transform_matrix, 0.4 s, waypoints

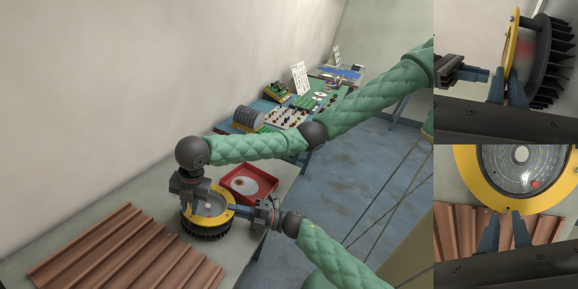R 888 80 122, 1 -1 -100, -98 19 -1, 20. L 755 28 81, 98 -20 -1, -1 0 -100, 7. Base. Camera 841 551 658, -2 -85 -53, -100 -3 9
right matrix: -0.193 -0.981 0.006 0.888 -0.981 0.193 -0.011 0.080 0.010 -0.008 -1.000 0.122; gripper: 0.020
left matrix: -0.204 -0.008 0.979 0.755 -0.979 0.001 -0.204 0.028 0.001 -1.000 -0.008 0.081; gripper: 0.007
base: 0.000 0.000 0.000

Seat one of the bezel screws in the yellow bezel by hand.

right matrix: -0.194 -0.981 0.006 0.887 -0.981 0.194 -0.010 0.077 0.008 -0.008 -1.000 0.123
left matrix: -0.204 -0.004 0.979 0.755 -0.979 0.000 -0.204 0.028 0.000 -1.000 -0.004 0.082; gripper: 0.000
